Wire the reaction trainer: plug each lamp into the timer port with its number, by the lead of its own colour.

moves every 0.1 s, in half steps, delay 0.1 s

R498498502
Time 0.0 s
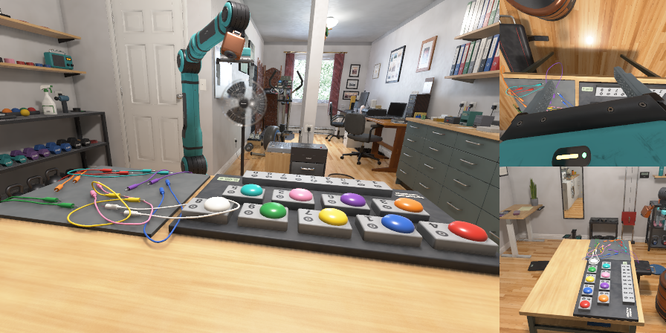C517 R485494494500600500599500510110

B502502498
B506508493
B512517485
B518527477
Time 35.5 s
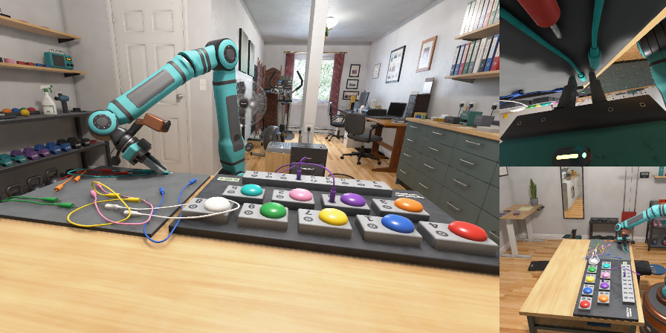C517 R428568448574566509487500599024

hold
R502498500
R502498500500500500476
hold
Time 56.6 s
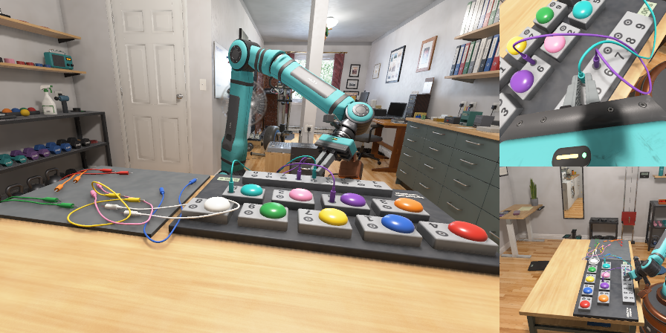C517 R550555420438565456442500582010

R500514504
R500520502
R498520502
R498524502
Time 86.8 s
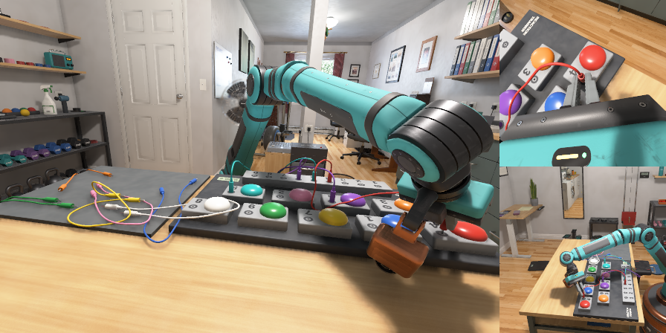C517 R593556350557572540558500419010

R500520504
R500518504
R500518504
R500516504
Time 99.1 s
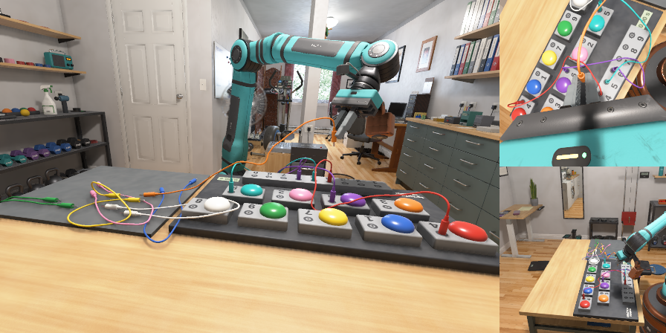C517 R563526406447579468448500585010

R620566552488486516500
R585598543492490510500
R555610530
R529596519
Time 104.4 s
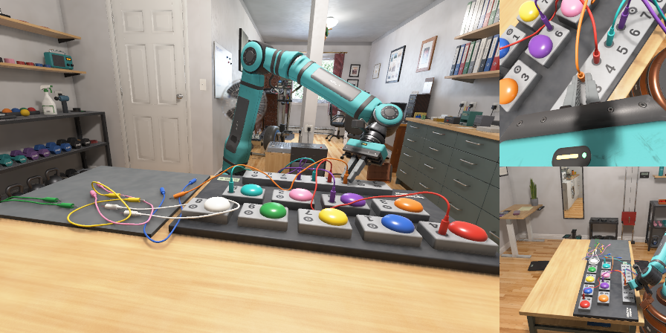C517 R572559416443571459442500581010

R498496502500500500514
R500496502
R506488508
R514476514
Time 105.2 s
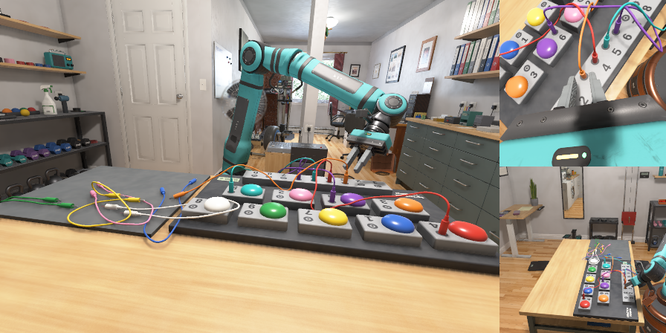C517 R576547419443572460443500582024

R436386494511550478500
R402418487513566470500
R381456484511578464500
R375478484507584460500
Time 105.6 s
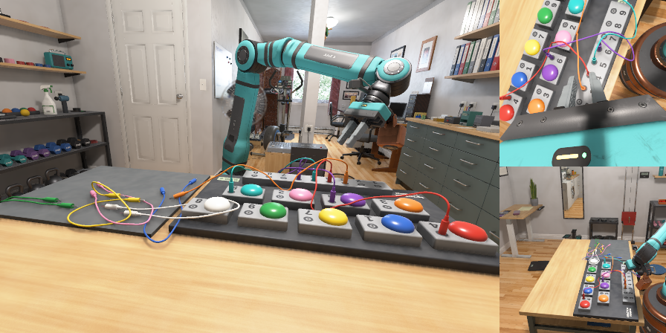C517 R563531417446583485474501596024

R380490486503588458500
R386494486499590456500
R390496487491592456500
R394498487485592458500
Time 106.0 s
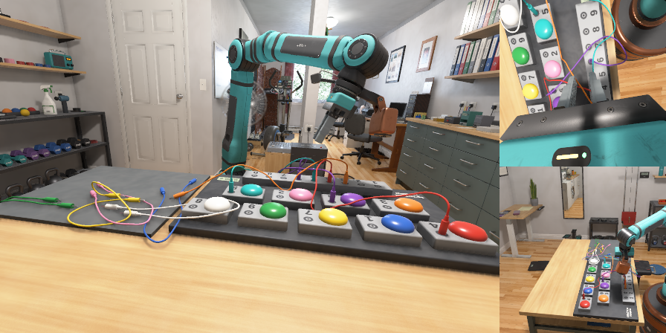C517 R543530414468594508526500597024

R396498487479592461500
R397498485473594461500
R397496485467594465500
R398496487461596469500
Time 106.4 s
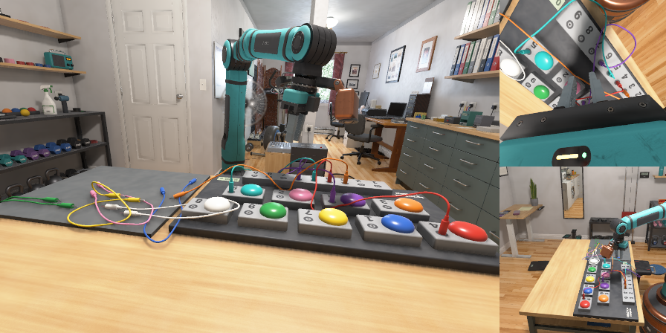C517 R525531411495600505573500568024

R398496487457596477500
R397498485455596483500
R395498485452596489500
R393498485450596496500
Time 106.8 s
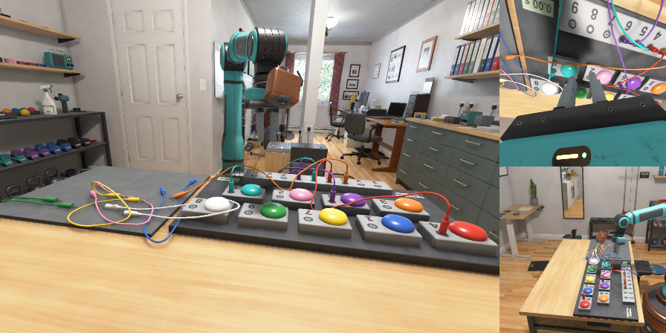C517 R508530408503598480599500517024

R389496485448596504500
R387496483450598512500
R383496482453596519500
R379498482457596525500
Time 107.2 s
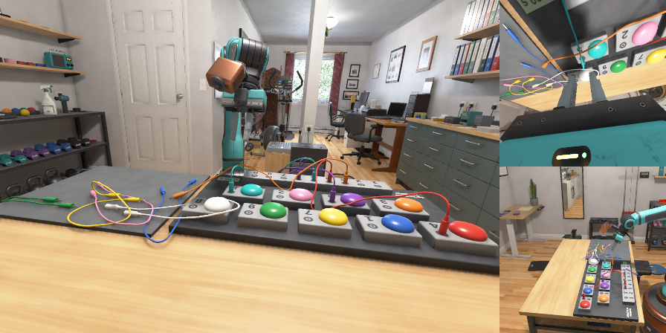C517 R489530406482589458592500460024

R371504480461592529500
R369516480465590533500
R373544480471584535500
R385570482479574535500
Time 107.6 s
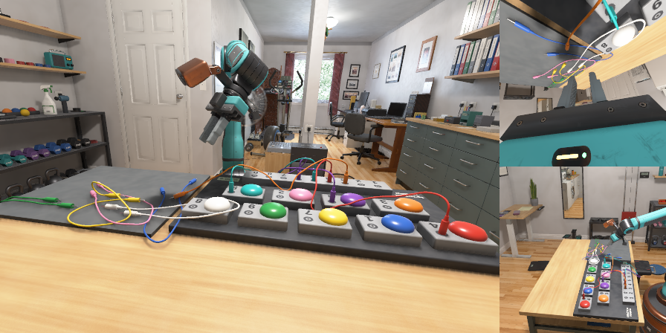C517 R467533402446574460558499419024

R414594487487552526500
R442600490495528518500
R468584497498512510500
R484558500
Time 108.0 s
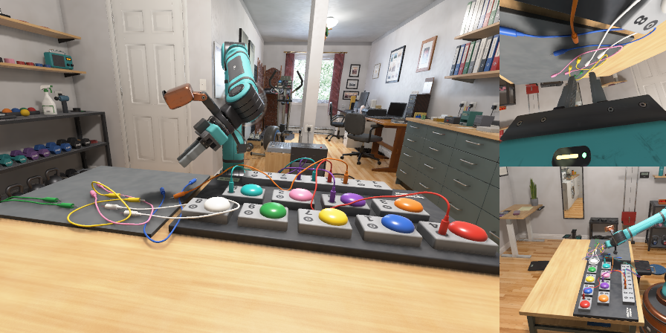C517 R455549400429565471538499407024

R494532500500500502500
hold
hold
hold
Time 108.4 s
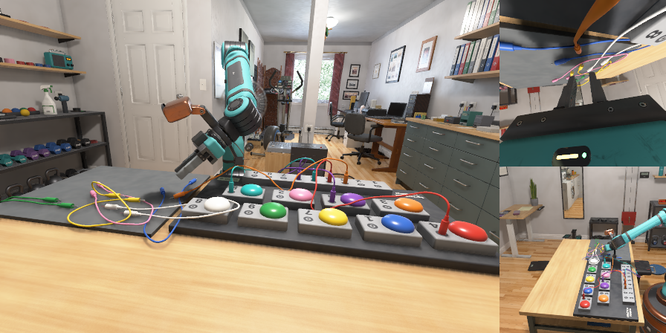C517 R454554400429564471538500407024

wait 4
R500506502502500496500
R502516502504502492500
R504532502507506480500
R506542502511508470500
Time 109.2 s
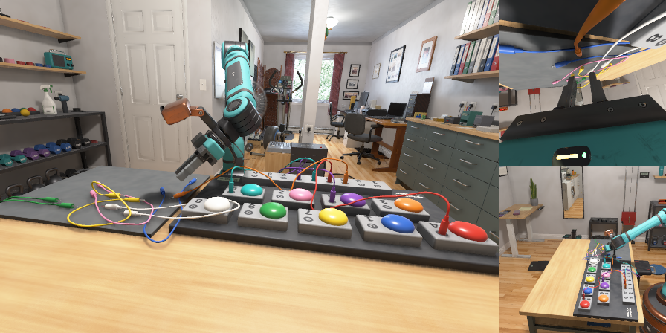C517 R455556400431568473537500407024

R504548502511508470500
R504548502509506476500
R502540504
R502530504
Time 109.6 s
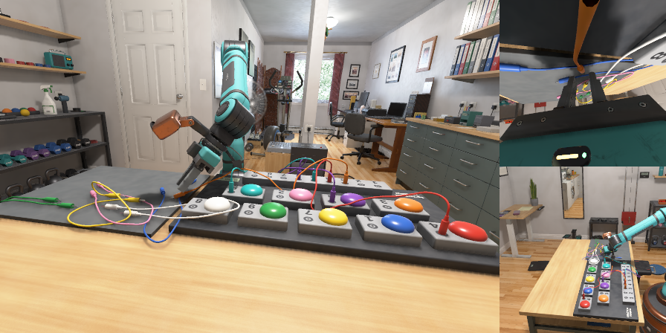C517 R455565400442579480533500406024

R500516502
hold
hold
hold
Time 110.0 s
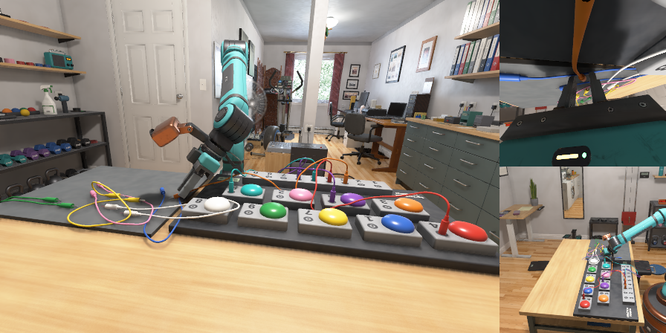C517 R455567400442579480533500406024

R500498504500500500475
hold
hold
hold
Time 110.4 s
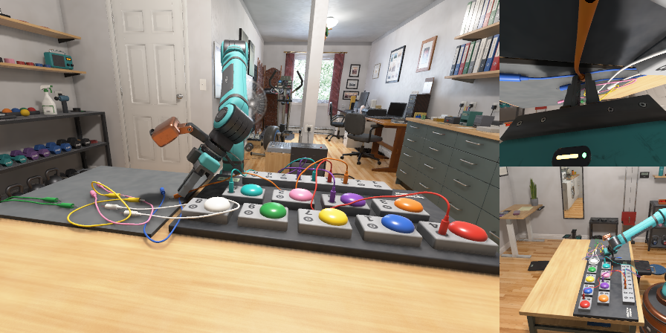C517 R455567400442579480533500406010

hold
hold
R502486502
R506470504
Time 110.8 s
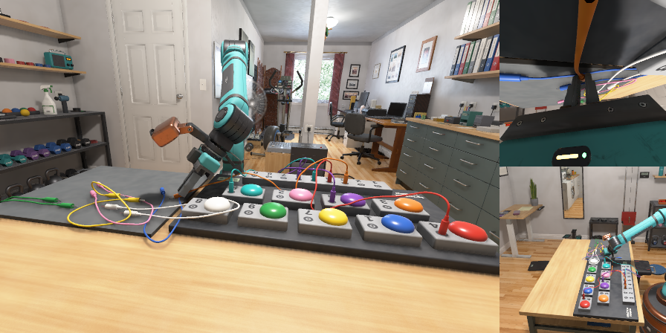C517 R456567400442579480533500406010

R516440506
R524412507500496498500
R536382509502484494500
R548364511506468486500
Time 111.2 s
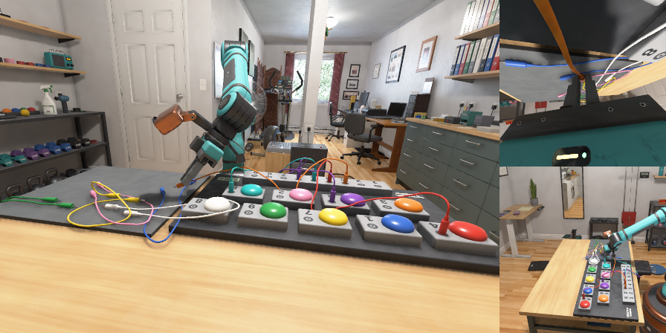C517 R459554401443580479535500406010

R565360516509450480500
R583372519513438476500
R605404523517426475500
R623436522523420475500
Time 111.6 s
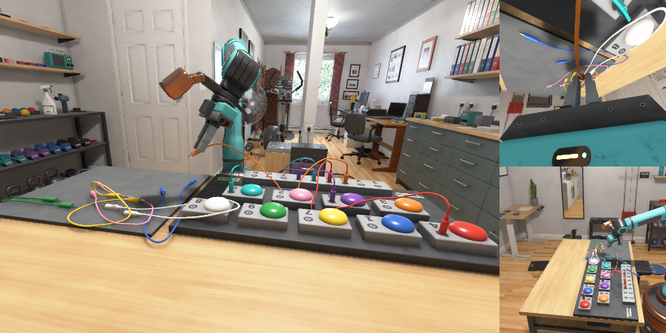C517 R472533404462587470563501423010

R635466518527414475500
R638482512531412477500
R636492504535410481500
R634496496538408485500
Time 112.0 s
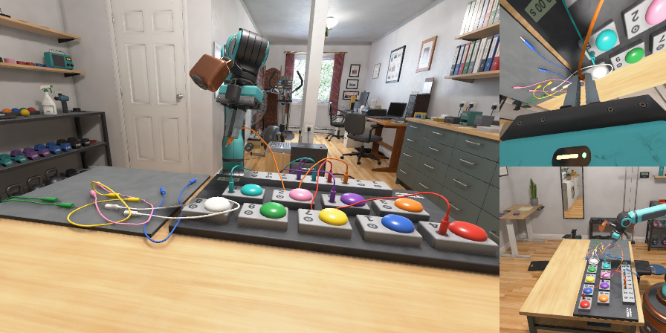C517 R494528406488596473593502464010

R630498490540408491500
R628498488542408495500
R624500486540410501500
R622500484540410507500
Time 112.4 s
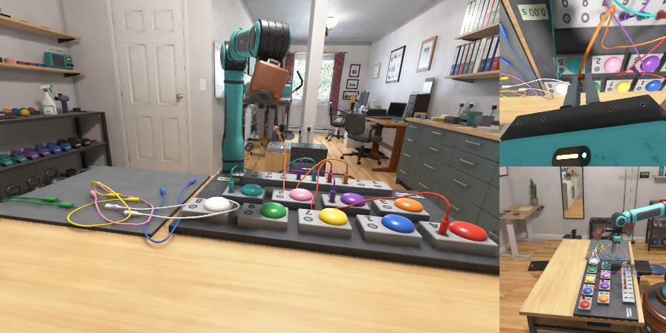C517 R516528404500600494599501517010

R620502482538410513500
R619500480537410517500
R619502476533412523500
R619500472529414525500
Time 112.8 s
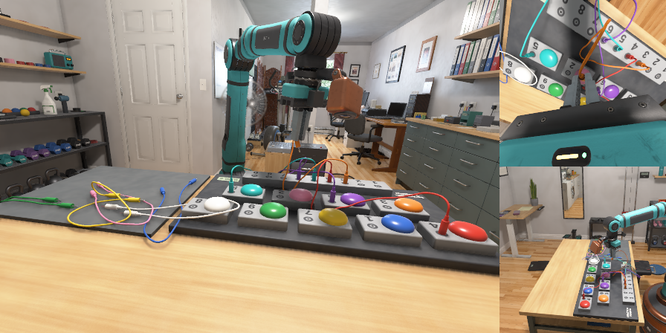C517 R536528400489599512576501565010

R619500466525414529500
R619498460521416531500
R619500452515418532500
R620500444511420532500
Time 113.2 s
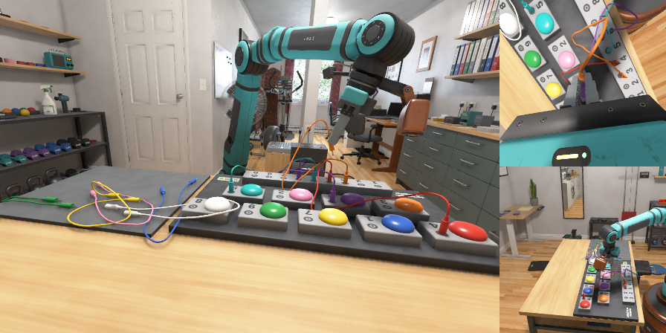C517 R556528393465593513536500593010

R620502434507424532500
R620510424503428532500
R616536422499436528500
R606566427497446524500
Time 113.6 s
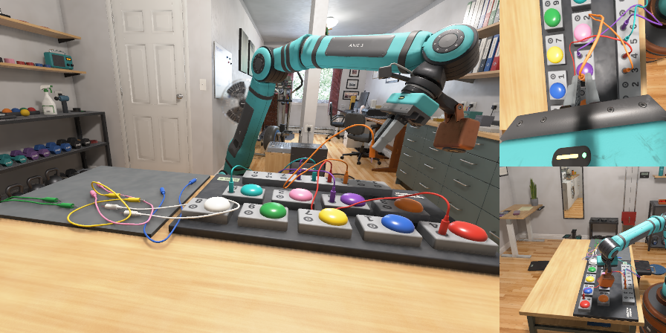C517 R577530381446584497493500600010

R580588444496464516500
R553594462
R527578481
R512554494
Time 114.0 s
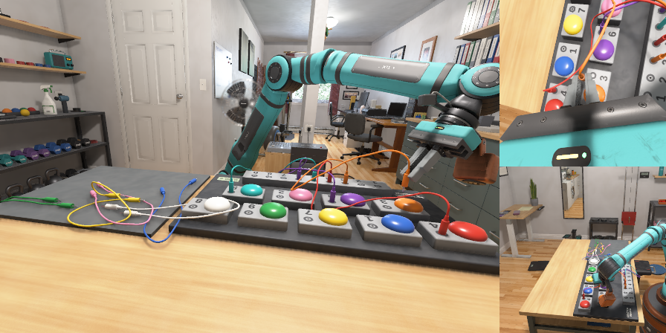C517 R588545373441580487478500597010

R504530498
hold
hold
hold
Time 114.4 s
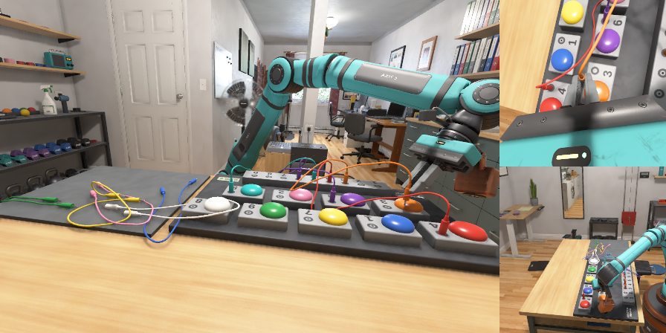C517 R589549372442580487477500597010

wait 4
R490500512
R481502521
R471504529
R467506531
R473510527
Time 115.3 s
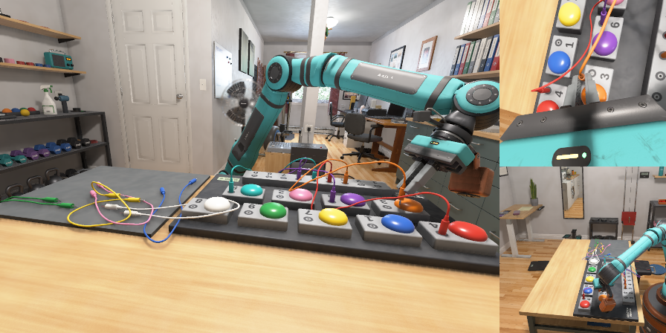C517 R586550375442580486477500597010

R483514519
R492516510
R498516504
R500514502
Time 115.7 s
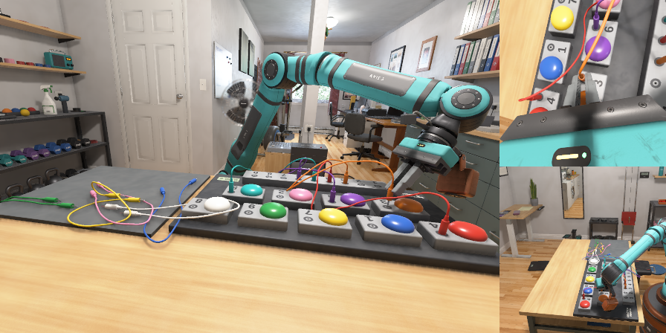C517 R583553378442580487477500597010

R500512502
hold
R498506502500500500500
hold
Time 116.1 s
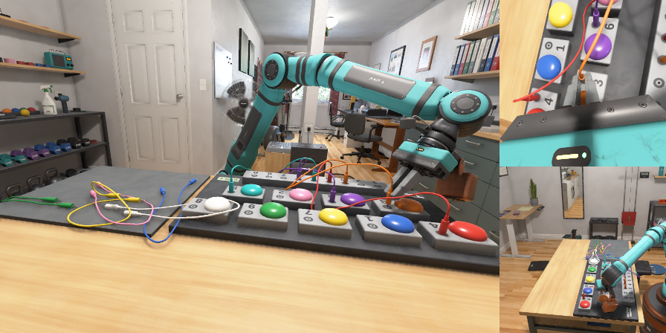C517 R583554378441580486477500597010

hold
R498508502
R498514502
R498520502
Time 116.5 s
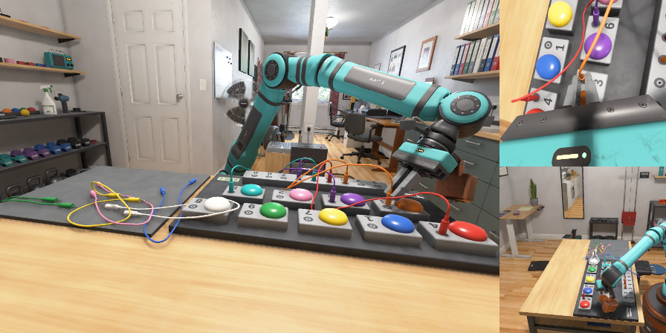C517 R583555378441580486478500597010

R498524502
R496528500
R496530500
hold
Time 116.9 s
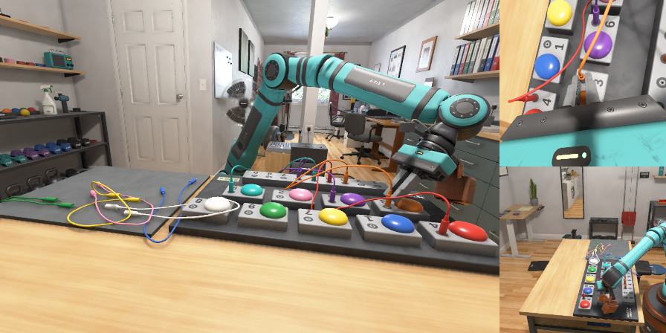C517 R583557378441579486478500597011

hold
hold
hold
hold
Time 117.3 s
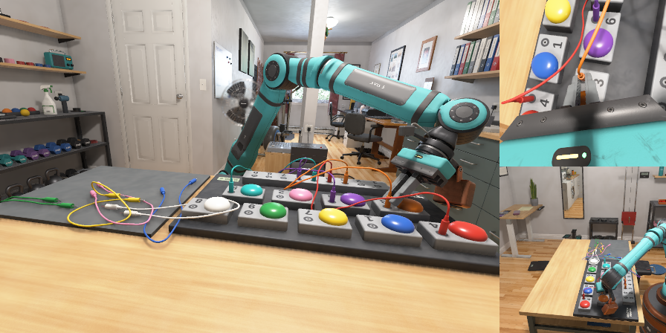C517 R583558378441579486478500597010

R498502502
R498496502
R498494502
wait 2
R498496502500500500514
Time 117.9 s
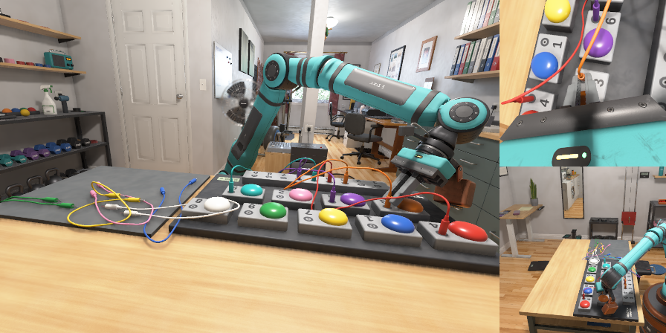C517 R583558378441580487478500597010

R500494502
R508486504
R516472506
R522442507
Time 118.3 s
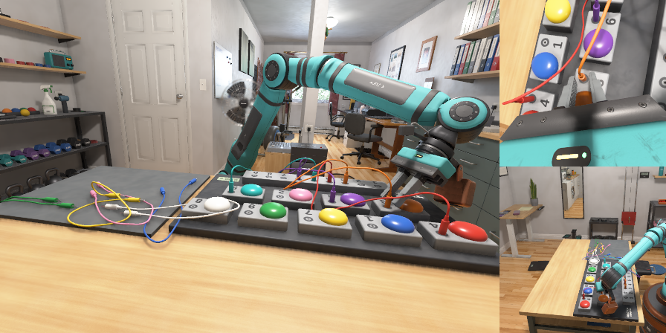C517 R584557378441580487478499597024

R520410507
R502376510500512496500
R474362511500524490500
R426382516502540484500
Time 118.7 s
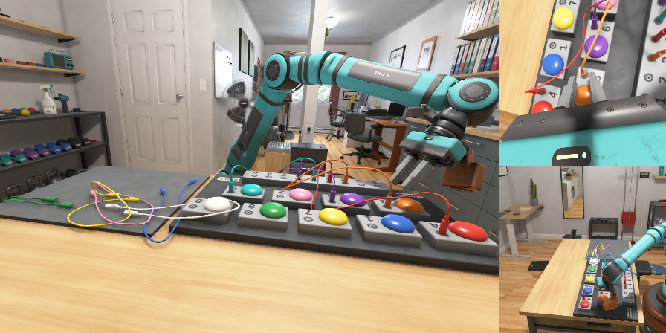C517 R586542379442581489481500598024

R385418524501550480500
R357456530499560478500
R349480533497568476500
R349492531493572474500
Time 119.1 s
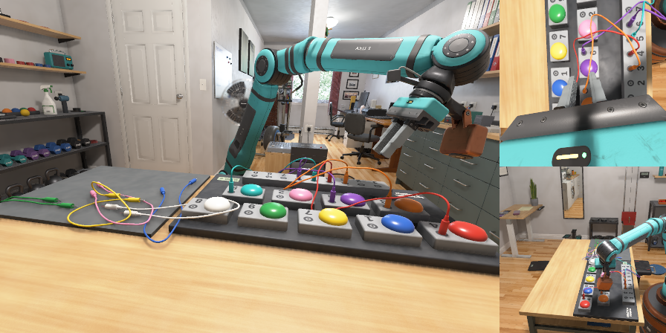C517 R568529382451587505510500600024

R353498531491576472500
R357498530487578472500
R361498530485580474500
R363498528481582477500
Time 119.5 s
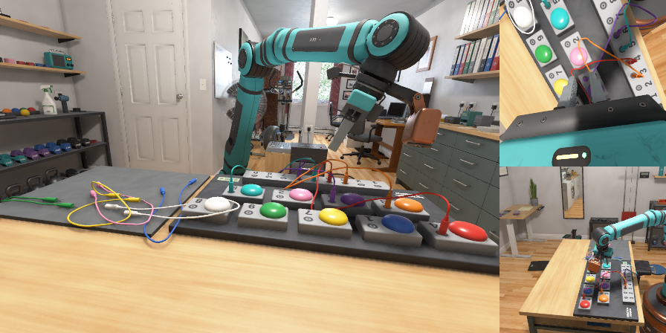C517 R543529387471594518552500585024

R365498526477584477500
R367498526473586481500
R369498526469586483500
R369498526468588487500
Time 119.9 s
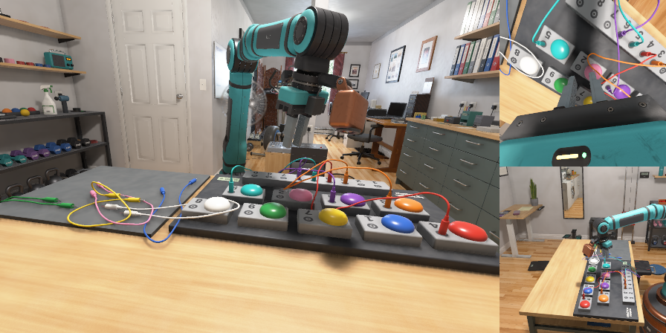C517 R520530391492599514587500550024

R369498526466588491500
R369498526466590497500
R369500526464590501500
R367500526464592507500
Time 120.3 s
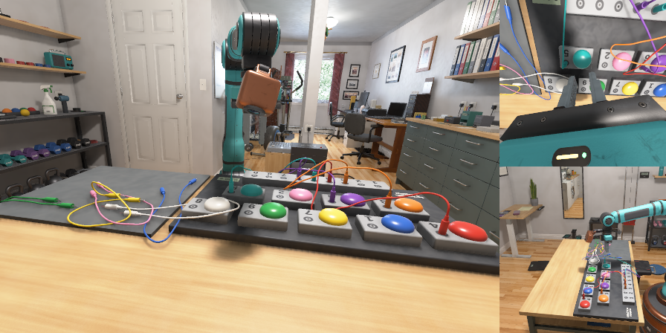C517 R498530395501600497600499499024

R365498526464592513500
R365498526467594517500
R365498524469594523500
R363500526473594527500
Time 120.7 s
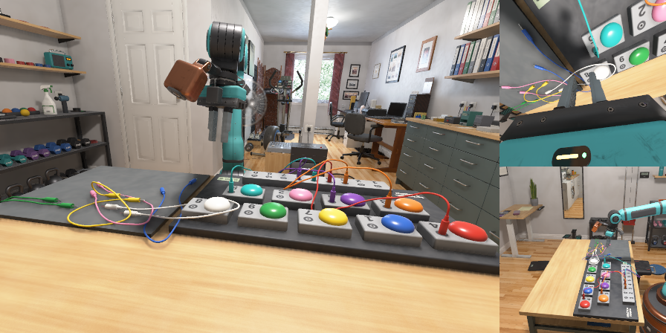C517 R475530400488597479584499446024

R359498526477594531500
R357498526481592533500
R355498526485592534500
R355498526489590536500
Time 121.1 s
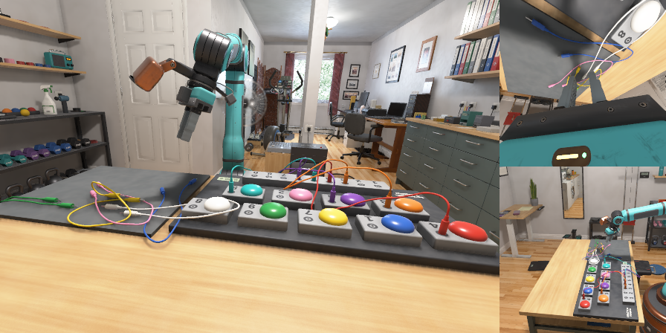C517 R452530404462590481544499410024

R353498527495588538500
R349498529499586538500
R347500529505584536500
R345506531507580534500
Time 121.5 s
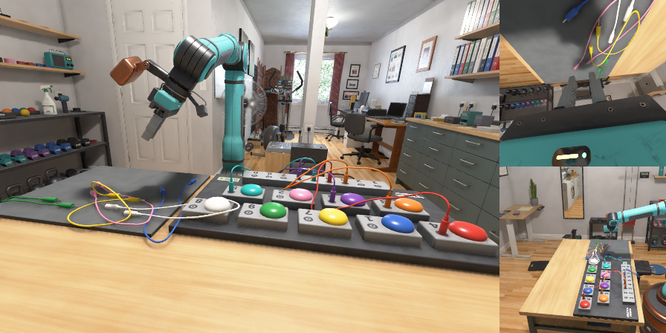C517 R427531409440580503493499400024

R347518529511574532500
R359548526513568528500
R379578524515560524500
R412600517513548518500
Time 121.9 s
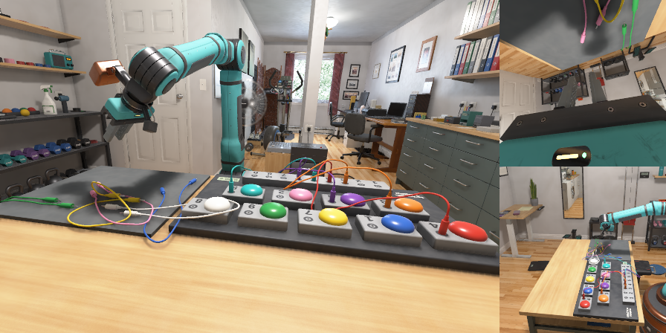C517 R402536414436569534452500412024

R444600512510536514500
R472580505508522510500
R486556502
R496530500
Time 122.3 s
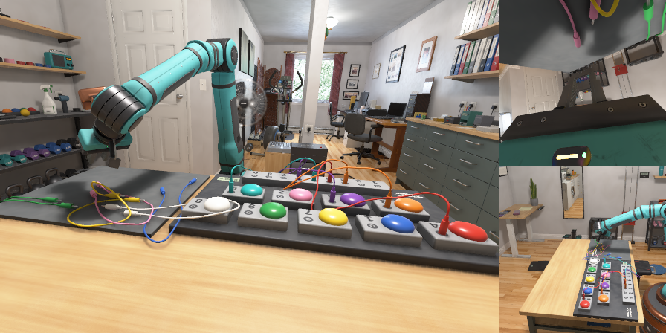C517 R392552416440562551435500424024

R498512502500500500500
hold
hold
hold
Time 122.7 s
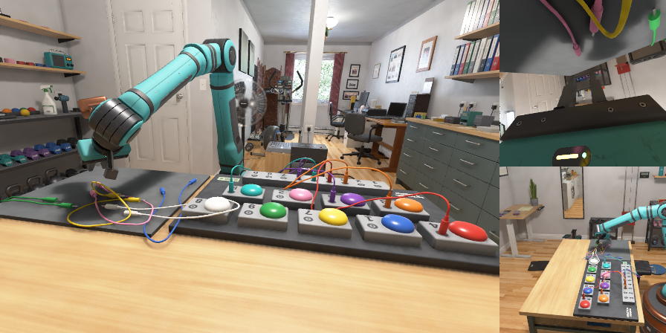C517 R391555416440562552435500424024

hold
hold
R502498500
hold
hold
R502498502
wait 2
R500512502500502500500
R500528502500504500500
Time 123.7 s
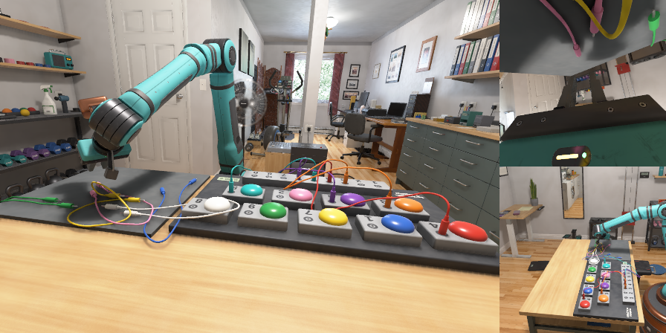C517 R392555415441562552434500424024

R500550502500506500500
R500562504500508500500
R502560504
R500546502
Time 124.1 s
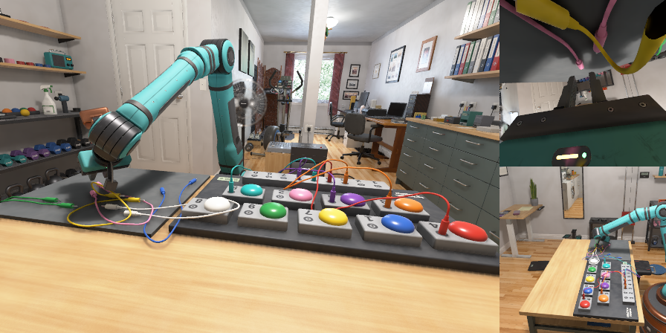C517 R392565416443562554432500427024

R502524502
R500510502
hold
hold
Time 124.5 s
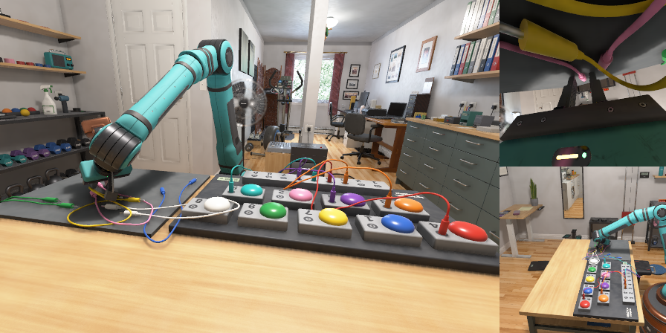C517 R392568416443562554431500427024

R500498502500500500476
hold
hold
hold
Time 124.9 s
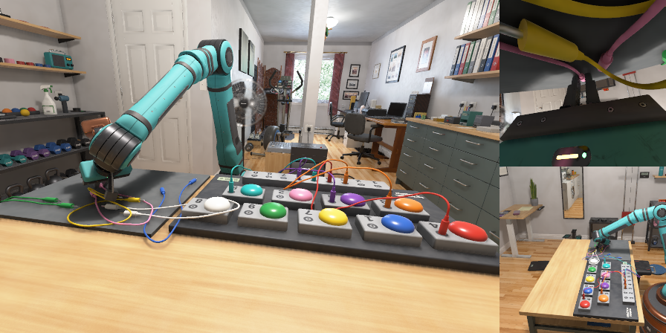C517 R392568416443562554431500427010

hold
hold
R506486500
R512470500498498498500
R526444499496492494500
